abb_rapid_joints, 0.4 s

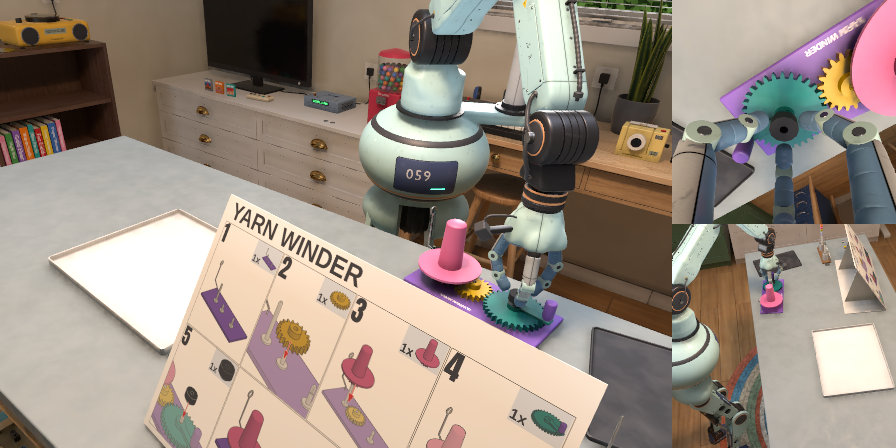R joints -14 47 93 -2 36 -155, 528 130 60, 1 0 -100, -99 17 -1, 34, tips 0 -25 146, 21 13 146, -21 12 147. Torso joints 317. Base. Camera 1210 -110 515, -88 -8 -47, -11 99 4
MoveAbsJ [-13.6,47.0,92.6,-1.7,35.6,-155.3], vmax, fine, tool0;
g_MoveTo 33.8;
Set_thumb [0.0,-25.4,146.3];
Set_index [21.4,12.6,146.5];
Set_middle [-21.2,12.2,146.6];
Set_torso [316.6];
Set_base [0.0,0.0,0.0];

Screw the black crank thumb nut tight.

MoveAbsJ [-13.5,47.4,92.4,-1.5,35.5,-166.2], vmax, fine, tool0;
g_MoveTo 33.6;
Set_thumb [0.0,-25.5,146.3];
Set_index [21.0,12.5,146.5];
Set_middle [-20.4,12.2,146.5];
Set_base [-0.2,0.1,0.0];
